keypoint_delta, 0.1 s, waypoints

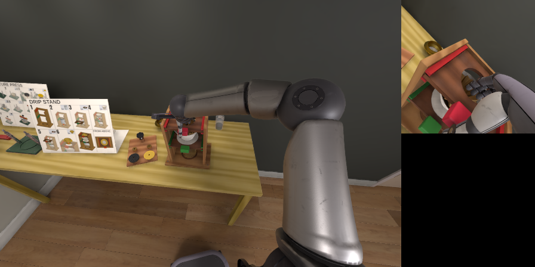R -78 418 439, -11 99 -1, 10 2 100, 73, tips 12 -4 104, 17 82 105, 3 82 105, -10 82 102. Base. Head -11 46. Camera 698, 0 72 70, 100 0 0

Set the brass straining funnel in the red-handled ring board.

R503472499499501496502501505t500501500i500501500m500500500r500500500 B500500500 E505498
